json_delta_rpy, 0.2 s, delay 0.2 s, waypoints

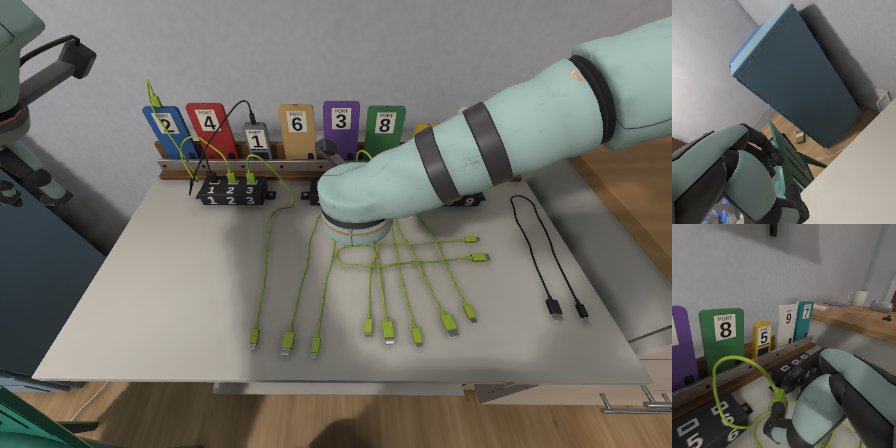R 593 -76 102, 61 17 -77, 37 -93 9, 5, tips 14 26 90, 16 50 91, 5 38 53. L 444 325 212, 0 -1 -100, 0 -100 1, 15, tips 14 -20 90, 14 -59 92, 5 -37 62. Base. Head 0 33. Camera 239 1 433, 63 0 -77, 0 -100 0

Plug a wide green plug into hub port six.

{"right": {"position": {"x": 42.4, "y": 16.7, "z": -25.7}, "rotation": {"roll": 6.8, "pitch": -12.2, "yaw": -19.0}, "grip": 0.00, "thumb": {"thumb_x": 1.2, "thumb_y": 10.3, "thumb_z": -4.9}, "index": {"index_x": 1.1, "index_y": -9.6, "index_z": -5.3}, "middle": {"middle_x": 0.0, "middle_y": -0.5, "middle_z": 0.1}}, "left": {"position": {"x": 0.6, "y": 0.0, "z": 0.3}, "grip": 0.19, "thumb": {"thumb_x": 0.2, "thumb_y": -0.2, "thumb_z": 0.0}, "index": {"index_x": 0.7, "index_y": -0.5, "index_z": -0.5}, "middle": {"middle_x": 0.0, "middle_y": -0.1, "middle_z": -1.1}}, "base": {"forward": 0.6, "left": 1.0, "turn_left": 0.0}, "head": {"pan": 0.3, "tilt": -0.3}}
